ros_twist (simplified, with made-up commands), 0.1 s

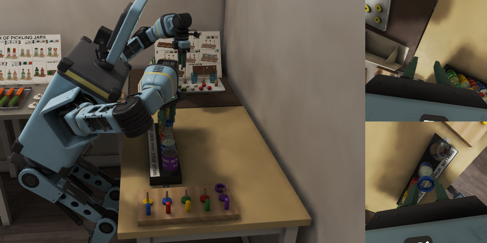R 403 -170 201, -1 0 -100, -62 -79 1, 38. L 450 339 260, 0 -1 -100, 34 -94 1, 42. Base. Camera 466 -1449 861, -1 89 -46, 100 1 1

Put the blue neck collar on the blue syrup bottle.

right_twist: {linear: {x: 0.001, y: -0.002, z: -0.073}, angular: {x: 0.00, y: 0.00, z: 0.00}}
right_gripper: {position: 0.028}
left_twist: {linear: {x: 0.000, y: 0.000, z: 0.000}, angular: {x: 0.00, y: 0.00, z: 0.00}}
left_gripper: {position: 0.042}
cmd_vel: {linear: {x: 0.000, y: 0.000}, angular: {z: 0.00}}
